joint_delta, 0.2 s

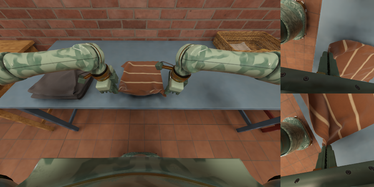R joints 94 43 -90 121 110 -98 30, 437 -134 111, 10 11 -99, 98 -21 7, 2. L joints 93 44 -89 120 110 -93 14, 439 124 113, 8 -19 -98, 100 -1 8, 3. Torso joints 274. Base. Head 0 56. Camera 164 0 497, 56 0 -83, 0 -100 0

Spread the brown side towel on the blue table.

R476504476555377506586498 L473504480553375509557497 B500500500
